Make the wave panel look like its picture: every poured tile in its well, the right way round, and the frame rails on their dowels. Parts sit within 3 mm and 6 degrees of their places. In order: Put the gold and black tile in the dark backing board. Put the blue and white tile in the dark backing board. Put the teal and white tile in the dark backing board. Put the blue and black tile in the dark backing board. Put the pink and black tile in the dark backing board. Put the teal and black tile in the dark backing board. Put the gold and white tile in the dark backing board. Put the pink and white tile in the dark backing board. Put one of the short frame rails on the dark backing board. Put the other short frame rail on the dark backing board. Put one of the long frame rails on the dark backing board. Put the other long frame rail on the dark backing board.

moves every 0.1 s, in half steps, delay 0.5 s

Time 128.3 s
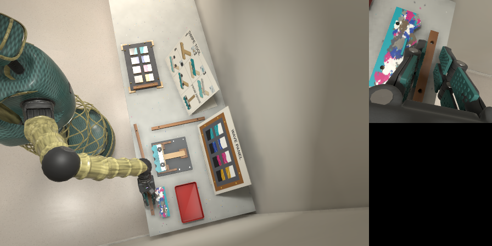C570 R483883274515578439403500476023e415735292

R505528481500502500500
R504534484
R502530492e517522485
R497518499
R498506501
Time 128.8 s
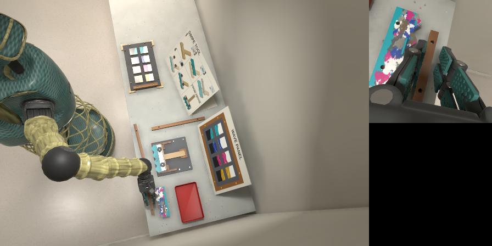C570 R483884273515578439403500476023e415736292

hold
hold
R499498503500500500486
hold
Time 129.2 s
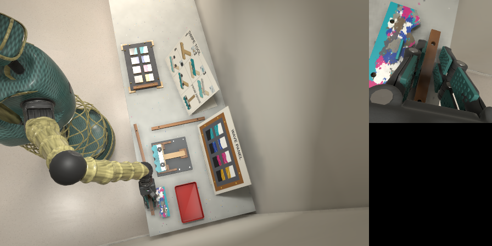C570 R483891270514578439403500477023e419740290

hold
hold
R500500500
hold
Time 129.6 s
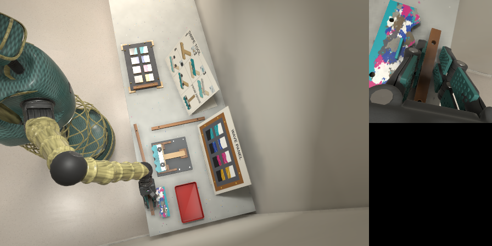C570 R483891270514578439403500477018e420740290

hold
R499476503
R499452505500498500500e467468511
R495432524499496498500e455454518
R492424542499494498500e453448526
R491434566500488500500e460450535
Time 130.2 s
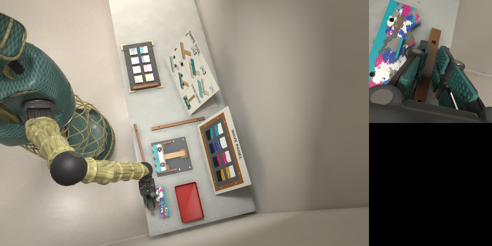C570 R483891271514578439403500477017e420740290

R488454586501484502500e474460539
R486474597498482501500e491472540
R484488605500482500500e505482539
R484498610500482500500e513486541
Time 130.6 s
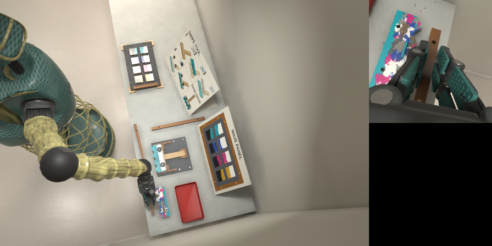C570 R483878275517578440404501474017e411731294

R484500610501480502500e517488544
R484500610501480502500e518490545
R484500610502480499500e520492546
R485500611502480499500e520492549
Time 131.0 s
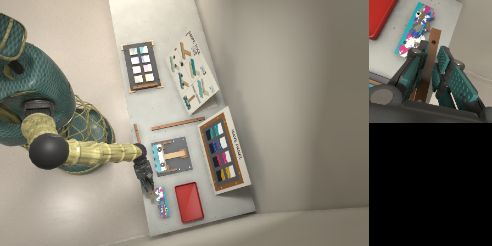C570 R480871296525578442408500462017e408724303

R485500611501480502500e521494555
R485500611501480502500e520494558
R484502610503480501500e521494559
R485500611502480499500e522496564
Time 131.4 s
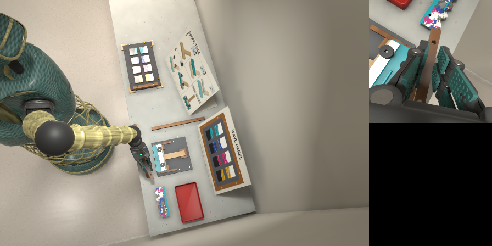C570 R477871323534577447415500447017e412722313

R486500609500480500500e518496566
R486502609501478502500e517498567
R487500610503478501500e513500569
R485500611502480499500e512500570
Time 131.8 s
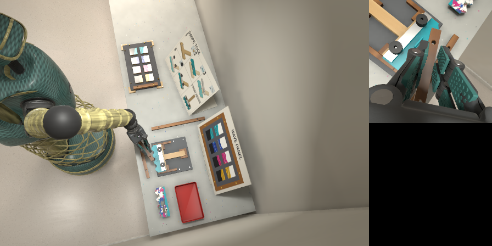C570 R474871345540578451423500436017e417720327

R486500613502480499500e510502571
R488500612501480502500e510502571
R487500610501480502500e507502570
R485500611503480501500e503506568
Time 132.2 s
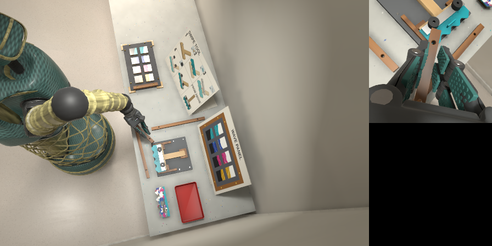C570 R471871369547578458434500425017e421719343

R486500613502480499500e501506567
R486500613500478500500e501508567
R486500613501478502500e500508566
R486500613503480501500e500510563
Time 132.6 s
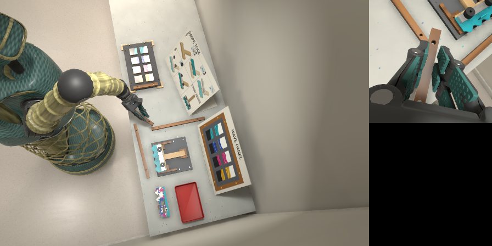C570 R468871393553578465446499416017e423719359

R486500613502480499500e499512561
R486500613502480499500e496514560
R486500613503478501500e497514558
R487500615501478502500e497516558
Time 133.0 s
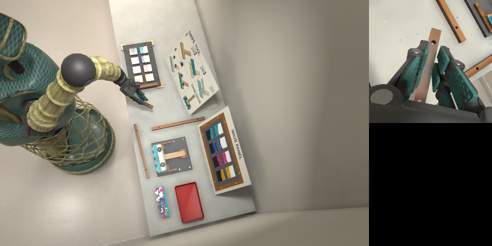C570 R465871418557578474459499409017e423721375

R486500613500480500500e497518558
R486500613502480499500e498520555
R486500613503478501500e497520553
R486500613503478501500e497522553
